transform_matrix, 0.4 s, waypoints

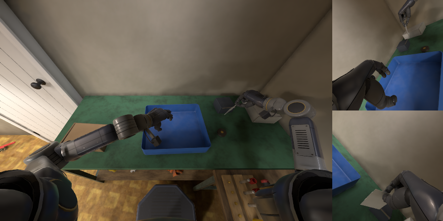R 537 -402 251, 39 13 -91, 84 35 41, 0, tips 15 41 123, 18 51 126, 6 45 63, -10 43 56, -22 42 51. L 421 6 227, 23 -21 -95, -71 63 -31, 57, tips 14 -11 124, 24 -83 125, 6 -83 125, -10 -40 66, -22 -39 59. Base. Head 0 50. Camera 110 -1 703, 64 0 -77, 0 -100 0
right matrix: -0.374 0.843 0.386 0.537 0.927 0.350 0.134 -0.402 -0.022 0.407 -0.913 0.251; gripper: 0.000; thumb: 0.015 0.041 0.123; index: 0.018 0.051 0.126; middle: 0.006 0.045 0.063; ring: -0.010 0.043 0.056; little: -0.022 0.042 0.051
left matrix: -0.662 -0.714 0.230 0.421 -0.750 0.629 -0.206 0.006 0.003 -0.308 -0.951 0.227; gripper: 0.057; thumb: 0.014 -0.011 0.124; index: 0.024 -0.083 0.125; middle: 0.006 -0.083 0.125; ring: -0.010 -0.040 0.066; little: -0.022 -0.039 0.059
base: 0.000 0.000 0.000
head: -0.001 0.872

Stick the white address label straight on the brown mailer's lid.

right matrix: -0.503 0.827 0.252 0.471 0.864 0.485 0.134 -0.298 -0.011 0.285 -0.958 0.261; thumb: 0.018 0.049 0.120; index: 0.019 0.041 0.121; ring: -0.011 0.043 0.055; little: -0.021 0.042 0.051
left matrix: -0.662 -0.714 0.230 0.421 -0.750 0.628 -0.207 0.005 0.004 -0.310 -0.951 0.227; index: 0.024 -0.082 0.125; little: -0.021 -0.039 0.059
